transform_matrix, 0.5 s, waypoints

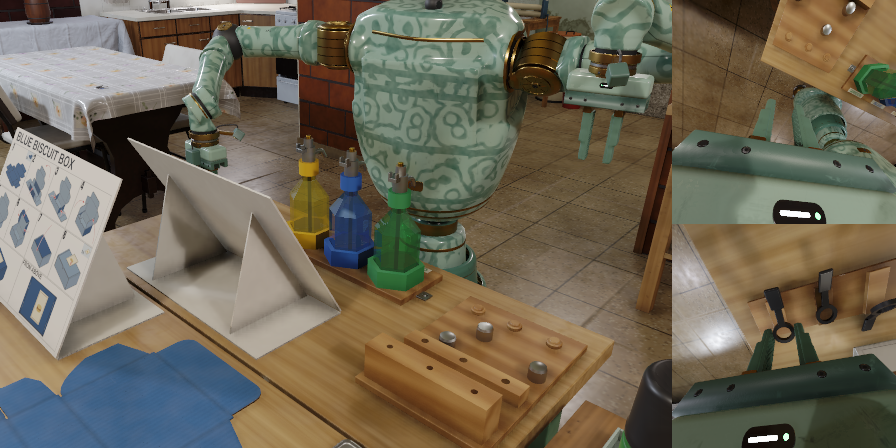R 368 -435 56, 1 0 -100, 26 97 0, 29. L 391 411 308, 1 0 -100, -1 -100 0, 25. Base. Camera 1355 536 590, -77 -48 -42, -53 85 1
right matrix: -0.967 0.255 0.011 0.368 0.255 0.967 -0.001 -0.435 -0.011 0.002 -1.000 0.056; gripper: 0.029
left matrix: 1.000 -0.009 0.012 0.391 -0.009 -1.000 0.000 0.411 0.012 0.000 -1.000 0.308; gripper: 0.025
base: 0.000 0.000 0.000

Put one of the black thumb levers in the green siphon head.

right matrix: -0.670 0.742 0.006 0.381 0.742 0.670 0.002 -0.333 -0.002 0.006 -1.000 0.161; gripper: 0.000
